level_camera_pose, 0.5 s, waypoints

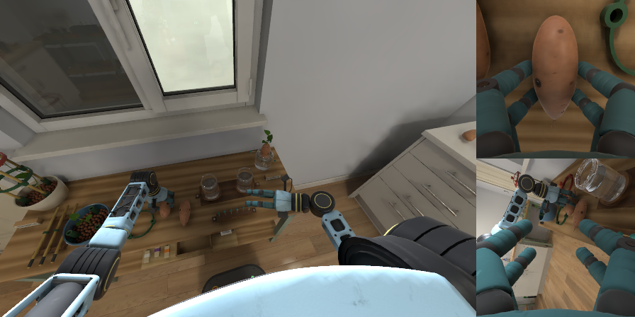R 50 530 243, -94 26 21, 32 89 32, 50, tips 19 -33 131, 19 33 131, -19 33 131, -19 -32 131. L -355 735 310, 0 100 0, -98 0 -22, 43, tips 18 29 131, 19 -30 132, -19 -26 132, -19 25 131. Base. Camera 766, 0 78 63, 100 0 0
R512633311406526521532589532050t500500500i500500500m500500500r500500500 L411684328500600500402500478043t500500500i500500500m500500500r500500500 B500500500

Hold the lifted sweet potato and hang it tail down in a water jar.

Rt500500499 L412680328500600500402500478026t500472489i500543479m500539480r500463481
